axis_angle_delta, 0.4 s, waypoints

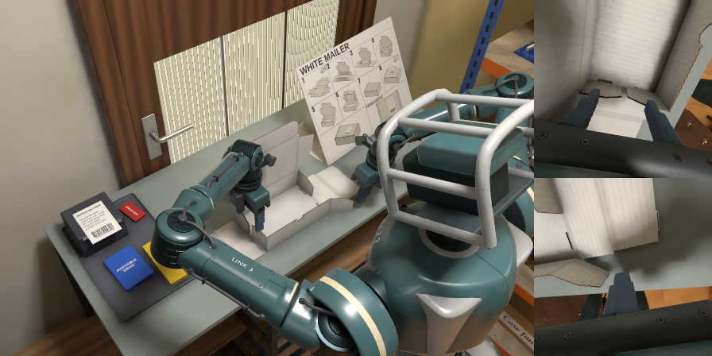R 358 -196 37, 7 21 -97, 1 -98 -21, 0. L 465 94 72, -3 -1 -100, -100 0 3, 67. Base. Camera -204 578 1059, 54 -44 -72, -62 -78 1

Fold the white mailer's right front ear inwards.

right position: 3.9 3.3 -1.0; rotation: -0.39 0.91 0.13 0.6; gripper: 0.0
left position: 0.1 0.0 -1.6; rotation: -0.05 0.97 -0.25 2.2; gripper: 6.8
base: -0.1 0.0 0.0
